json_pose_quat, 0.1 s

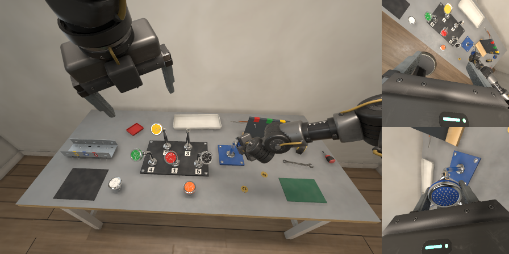R 626 -220 239, 69 3 -72, -63 -45 -63, 64. L 377 113 670, 38 0 -93, 44 -88 18, 110. Base. Head 3 45. Camera 132 5 838, 71 3 -70, 5 -100 0
{"right": {"position": [0.626, -0.220, 0.239], "rotation": [0.209, -0.793, 0.480, -0.311], "gripper": 0.064}, "left": {"position": [0.377, 0.113, 0.670], "rotation": [0.049, 0.951, 0.243, 0.186], "gripper": 0.110}, "base": [0.000, 0.000, 0.000], "head": [0.048, 0.778]}

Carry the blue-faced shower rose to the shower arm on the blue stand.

{"right": {"position": [0.638, -0.219, 0.226], "rotation": [0.235, -0.809, 0.467, -0.268], "gripper": 0.054}, "left": {"position": [0.377, 0.112, 0.670]}, "base": [0.000, 0.000, 0.001]}
